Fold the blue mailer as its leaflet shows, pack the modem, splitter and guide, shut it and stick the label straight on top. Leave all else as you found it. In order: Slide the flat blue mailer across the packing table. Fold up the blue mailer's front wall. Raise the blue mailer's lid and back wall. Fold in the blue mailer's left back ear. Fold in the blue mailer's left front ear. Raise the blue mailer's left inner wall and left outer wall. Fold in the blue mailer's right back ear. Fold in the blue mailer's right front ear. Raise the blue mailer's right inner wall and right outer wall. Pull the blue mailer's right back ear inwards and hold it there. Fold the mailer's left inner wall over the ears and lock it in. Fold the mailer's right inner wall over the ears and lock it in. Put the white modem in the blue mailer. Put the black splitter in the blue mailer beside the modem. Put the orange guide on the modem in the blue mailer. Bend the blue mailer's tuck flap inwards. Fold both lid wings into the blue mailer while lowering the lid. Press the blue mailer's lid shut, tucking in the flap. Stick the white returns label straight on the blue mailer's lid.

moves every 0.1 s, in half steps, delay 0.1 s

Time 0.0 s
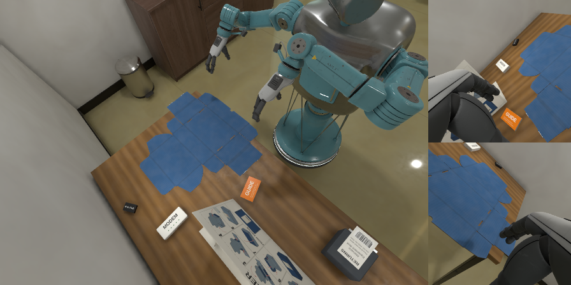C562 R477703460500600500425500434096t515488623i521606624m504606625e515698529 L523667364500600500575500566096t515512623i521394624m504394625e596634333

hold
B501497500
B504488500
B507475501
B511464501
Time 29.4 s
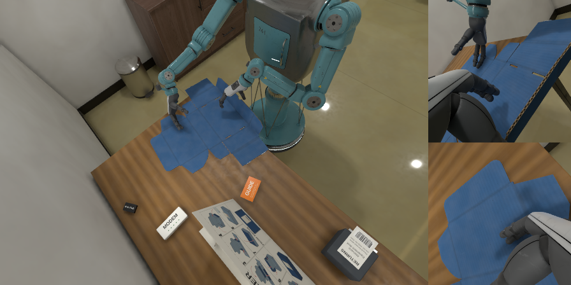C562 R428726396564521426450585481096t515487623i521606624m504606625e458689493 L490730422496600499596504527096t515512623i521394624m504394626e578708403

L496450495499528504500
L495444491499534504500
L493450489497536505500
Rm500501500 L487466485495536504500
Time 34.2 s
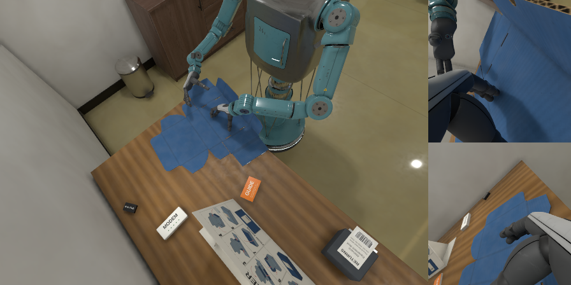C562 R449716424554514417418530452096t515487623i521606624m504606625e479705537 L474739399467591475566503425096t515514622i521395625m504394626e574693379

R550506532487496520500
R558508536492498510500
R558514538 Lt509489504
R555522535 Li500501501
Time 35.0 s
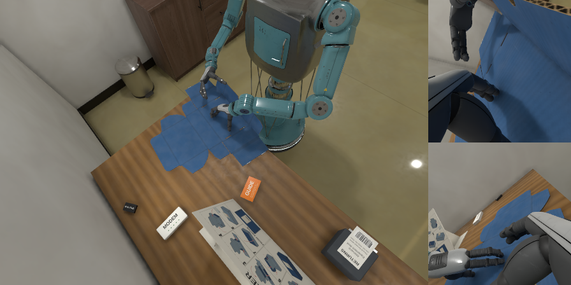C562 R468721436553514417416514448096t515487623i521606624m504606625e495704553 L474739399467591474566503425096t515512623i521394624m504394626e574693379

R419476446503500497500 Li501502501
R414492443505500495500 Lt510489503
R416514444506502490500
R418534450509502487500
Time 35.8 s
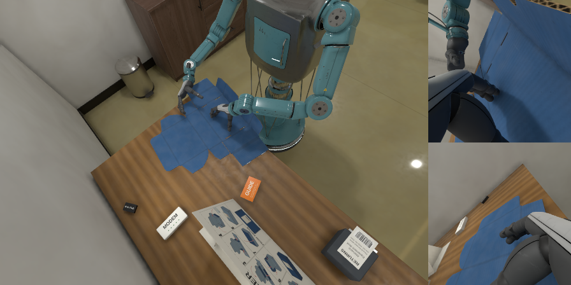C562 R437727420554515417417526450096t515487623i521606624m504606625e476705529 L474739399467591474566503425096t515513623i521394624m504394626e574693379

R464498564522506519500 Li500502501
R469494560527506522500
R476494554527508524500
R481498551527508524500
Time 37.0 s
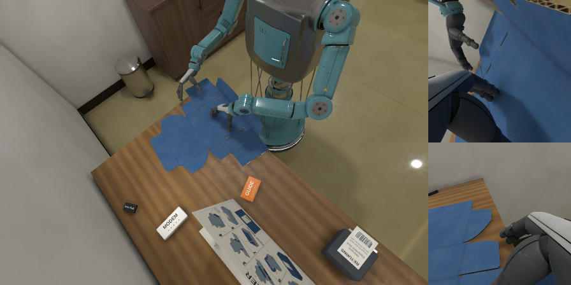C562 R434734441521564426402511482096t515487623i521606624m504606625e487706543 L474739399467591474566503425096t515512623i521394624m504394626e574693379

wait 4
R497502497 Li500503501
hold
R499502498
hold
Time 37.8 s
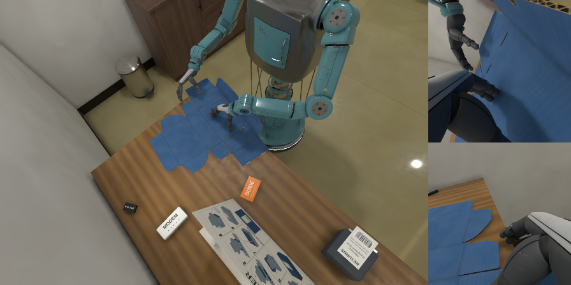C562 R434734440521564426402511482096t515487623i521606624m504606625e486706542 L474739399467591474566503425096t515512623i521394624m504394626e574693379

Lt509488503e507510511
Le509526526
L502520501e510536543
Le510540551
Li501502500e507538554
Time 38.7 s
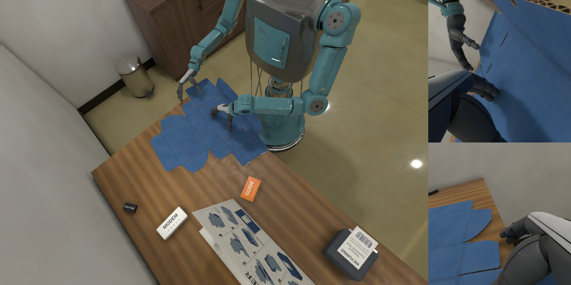C562 R434734440521564426402511482096t515487623i521606624m504606625e486706542 L474739399467591474566503425096t515513623i521394624m504394626e574703392

Li501506502
Li501508503
Li501509503
Re482490511 Lt510486504i501511503
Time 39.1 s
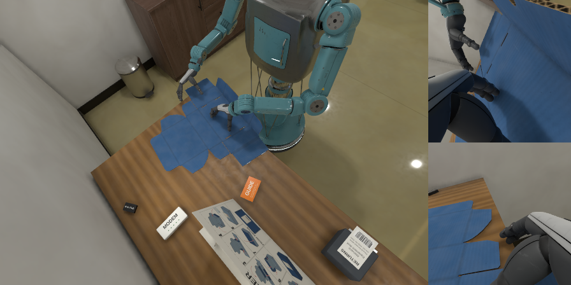C562 R434734440521564426402511482096t515487623i521606624m504606625e486706542 L474739399466591474566503425096t515513623i521395624m504394626e574703392

Re466480520 Li501511503
Re460476521 Li501511503
Re473482514 Li501512503
Lt510485504
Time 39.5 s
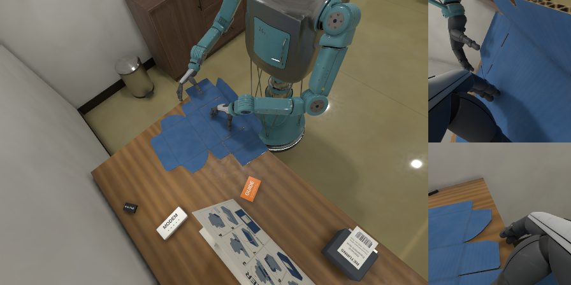C562 R434734440521564426402511482096t515487623i521606624m504606625e481703546 L474739399466591475566504425096t515513623i521397625m504394626e574703392

Lt510485503i501511502
hold
hold
hold
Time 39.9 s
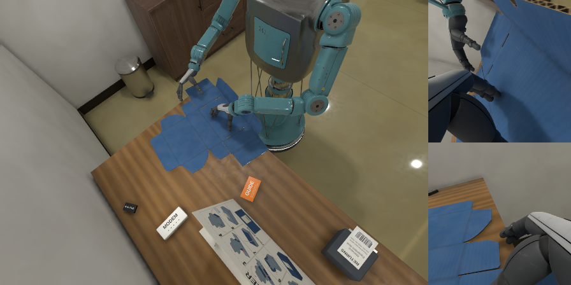C562 R434734440521564426402511482096t515487623i521606624m504606625e479702546 L474739399466591475566504425096t515513623i521400626m504394626e575703392

R508496498505496503500t500502501i500498501m500497501 L503502495511504487500t509484504i501510502
R516490498508492506500t500508501i500492501m500491500 L502484491519508472500
R520486497508488508500t500512501i500489501m500488500 L498466492523510469500
R522484498507488509500t500513501i500487500m500488500 L498454492523510471500t502498501i500494499
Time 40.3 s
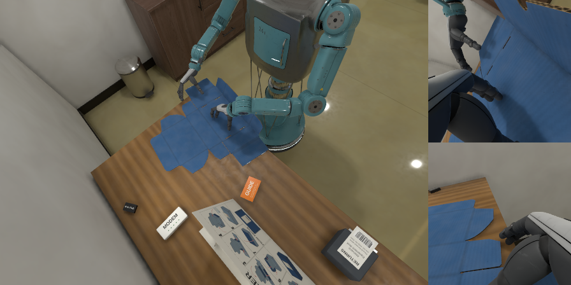C562 R435733440521567429403509479096t515489623i521602625m504602625e479701547 L475738398475595482564502423087t521503625i521408627m504394626e570700389

R522484498507488509500t500510501i500489500m500488500 L501456489521506471500t494510498i500487498
R522486498508490508500i500488500m500488500 L500462485520500474500t492513497i500487497
R520484497508490506500t500503498i500488500m500488500 L502468483521492478500t493510497
R520486497506488507500t500507499i500488500m500488500 L505474480521486480500
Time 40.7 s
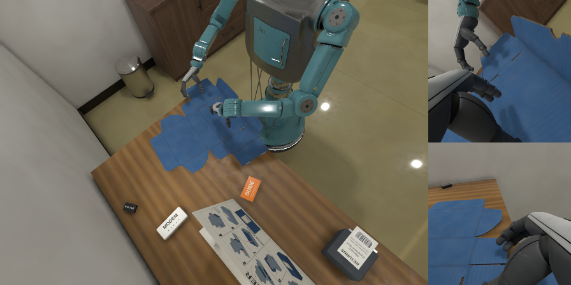C562 R440730440523572434404504472068t516504625i521586625m504586625e477700548 L475729397494600498561502421096t519507625i522398625m504394626e559692385

R520486497507488509500t500510500i500494500m500490500 L506480478520480482500
R522484498508490508500t500511500i500495500m500495500 L508486475519474485500i500499500
R522484498508490508500t500511500i500496500m500497500 L509490473519472485500
R522486496506488507500t500503500i500495500m500498500 L511490472519470486500
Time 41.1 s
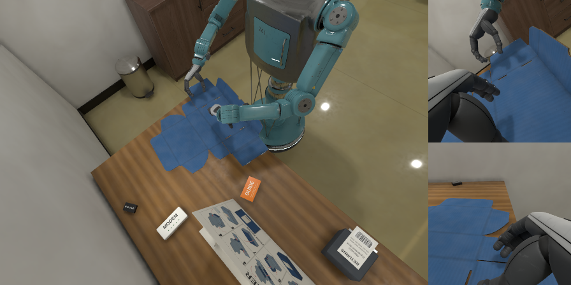C562 R444727439523577440407501464046t516513625i521575625m504574625e475699548 L477725393507599513572504431096t515512623i522394624m504394626e557689383

R520486497506488507500t501514497i500488497m500493498 L509490473517470487500
R520486497508488508500t500503500i501500500m501500500 L509492473517470487500
R522484496508490508500t500509498i500497499m500498499 L509492471519468486500
R522486498508490506500t499497501i500506501m500503501 L511492472519468486500
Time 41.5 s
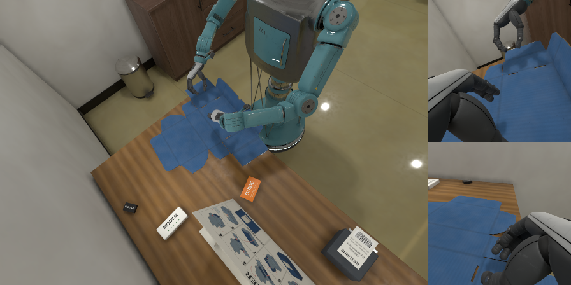C562 R449724439524581446410498457028t516525623i521566624m504569624e472698547 L479722387512595528586504449096t515512623i522394624m504394626e559689381

R522486498506488507500e482490497 L511492472519470485500
R520486497506488507500 L511492472519470485500
R522486496507490509500 L511492472519470486500
R524486496508490508500 L511492474517470487500
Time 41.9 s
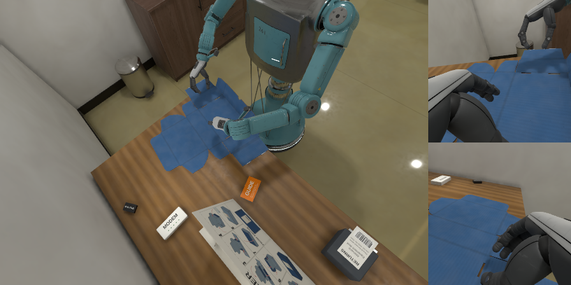C562 R453721439523585453414495449035t515522624i521572625m504572625e469696546 L481720382514588545596500470096t515512623i522394624m504394626e561688379

R524486496508488506500 L511492474517470487500
R521488494506488507500 L511492472519470486500
R523490494507488509500 L513492472519470486500
R525492491508490508500 L513492473519470486500
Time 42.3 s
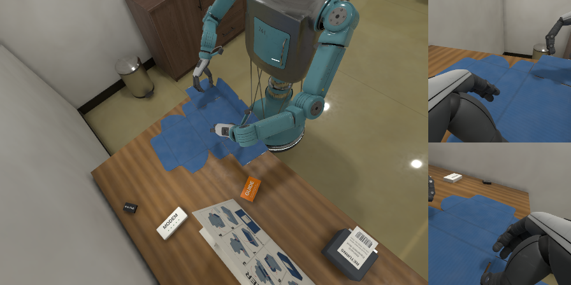C562 R458718438522589459419493442035t515522624i521572625m504572625e467696543 L484718377511580559599493492096t515512623i522394624m504394626e564689378

R526492491508490508500 L511492474519468486500
R526492491508490508500 L511492474519468485500
R526494491508488506500 L513492473517470485500
R528496488506488507500 L513492473517470487500
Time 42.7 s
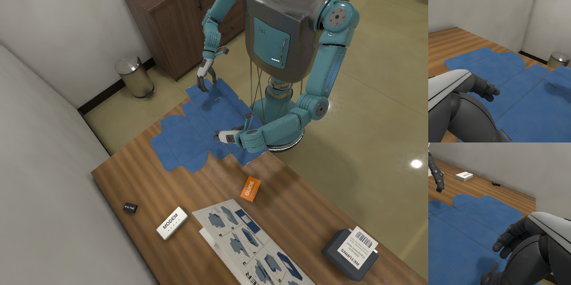C562 R464716436519592466424492436035t515522624i521572625m504572625e466697538 L486716371503570571597482513096t515512623i522394624m504394626e568689377

R529498486507490509500 L511494472519470486500
R529498486508490508500 L509496473519470486500e507504502
R529498486508488506500 L507498473519470486500
R529500486506488507500 L505502474519470486500
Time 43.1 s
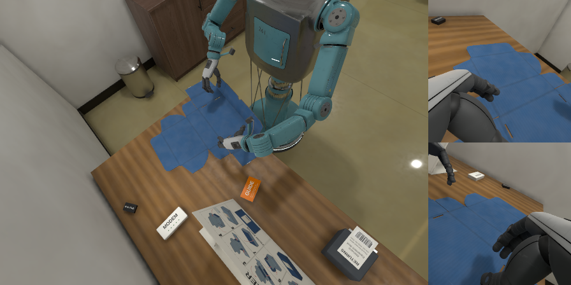C562 R470716434516595473430492429035t515522624i521572625m504572625e466699532 L488714366493560580590469531096t515512623i522394624m504394626e571690376

R531502483507490509500 L502506470519470486500
R530504481508490508500 L502508468522470488500
R530502481508488508500 L499510467522472488500
R533502483508488506500 L497512468522472488500
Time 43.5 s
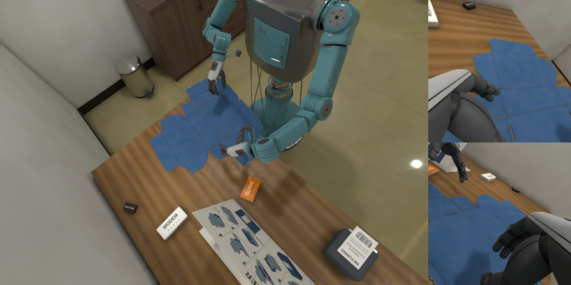C562 R476716431513597479436492424035t515522624i521572625m504572625e467701525 L488714360480548585578455544096t515512623i522394624m504394626e571690376

R533502483506490507500 L496512470519470486500
R533504483507490509500 L498512469519470486500
R533504483507488509500 L498512469521470486500
R530504481508490506500e501500460 L498512469522470488500
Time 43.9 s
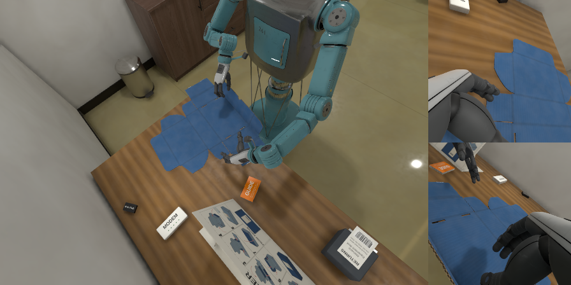C562 R483717427509598485443493418035t515522624i521572625m504572625e468702517 L487716353465538586562441551096t515512623i522394624m504394626e571689375

R530502481508490506500 L496512470520470488500
R533502483508488508500 L498512469519472486500
R533502483507488509500 L498510469521472486500
R533504483506490507500 L498512471522470488500
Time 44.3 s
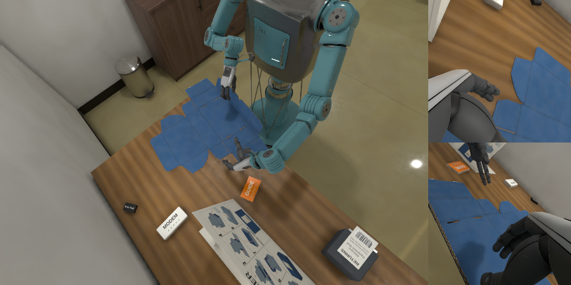C562 R489717423504600491450495413035t515522624i521572625m504572625e469702508 L486718346450528582545428552096t515512623i522394624m504394626e570688375

R533504483506490507500 L496512472520470488500
R531504483508490506500 L497512474519472486500
R518500489505494505500 L497506482512482492500
hold
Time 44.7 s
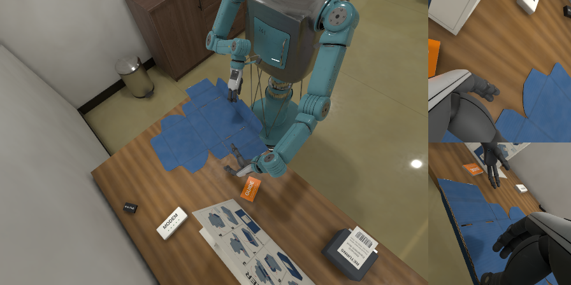C562 R496718420499600497457497410035t515522624i521572625m504572625e472702500 L485721340436522574527416548096t515512623i522394624m504394626e568686374

hold
hold
hold
hold
R501500502
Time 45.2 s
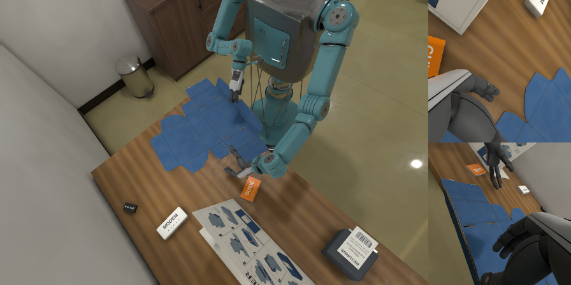C562 R496718419499600497458497409035t515522624i521572625m504572625e473702499 L485721339434521572525415547096t515512623i522394624m504394626e568686374

hold
hold
hold
R502516501500506500500t500506500i500496500m500495500
R504530501500512500500
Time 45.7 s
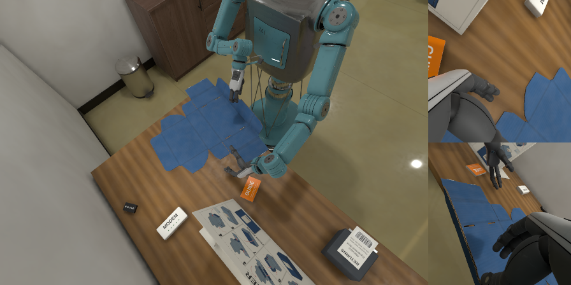C562 R497718420499600497458497409035t515522624i521572625m504572625e473702499 L485721339434521572525415547096t515512623i522394624m504394626e568686374

R506536500500516500500i500496500m500495500
R504538501500516500500t500504500i500496500m500495500
R504538501500516500500t500504500i500496500m500495500
R504534501500514500500t500504500i500496500m500495500
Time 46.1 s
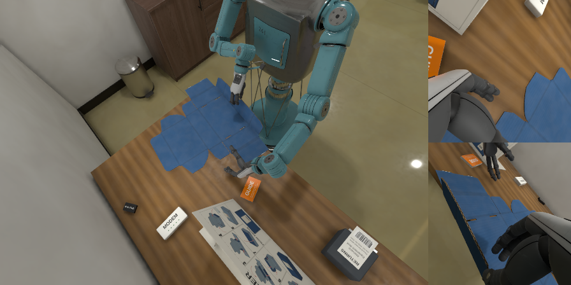C562 R497725420498600498449497414024t515528624i521567625m504566625e477705501 L485721339434521572525415547096t515512623i522394624m504394626e568686374

R502520501t500504500i500496500m500495500
R501508502500504500500t500504500i500496500m500495500
Rt500504500i500496500m500495500
Rt500504500i500496500m500495500
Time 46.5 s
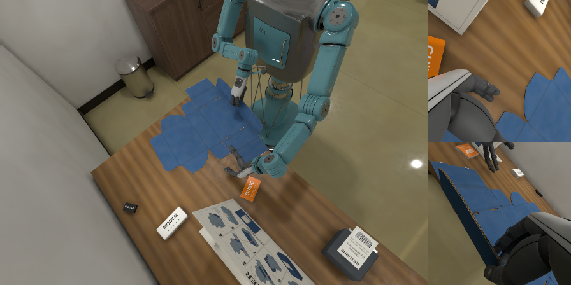C562 R498730420498600498443497418013t515533624i521562625m504559625e479706502 L485721339434521572525415547096t515512623i522394624m504394626e568686374

Rt500504500i500496500m500495500
Rt500504500i500495500m500494500
Rt499500500i500499500m500499500
Rt500506498i500497499m500499499
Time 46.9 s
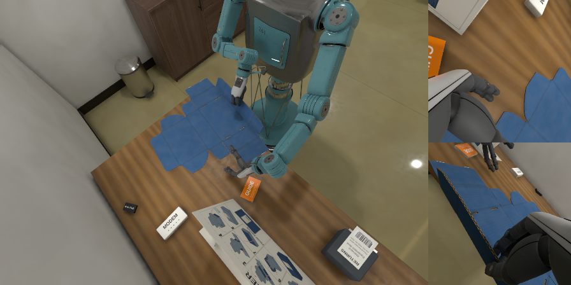C562 R498730420498600498443497418004t516537625i521558626m504553626e479706502 L485721339434521572525415547096t515512623i522394624m504394626e568686374

Rt501512496i499493497m500498498
Rt501515494i499490496m500496497
hold
Rt501514495i500490496m501496498
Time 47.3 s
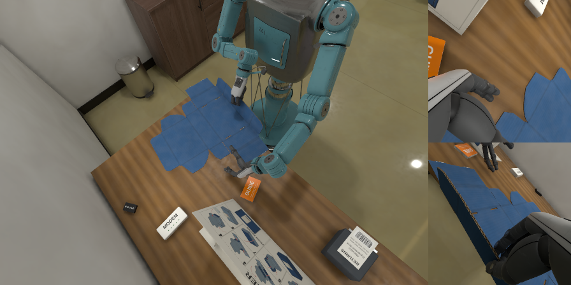C562 R498730420498600498443497418000t516539624i521557625m504552624e479706502 L485721339434521572525415547096t515512623i522394624m504394626e568686374

Rt501513496
R494480493496498501500e489492491 L499504498
R486448485493498504500t500513495e482486478 L498510499
R478426479491500507500e483482467 L496514499
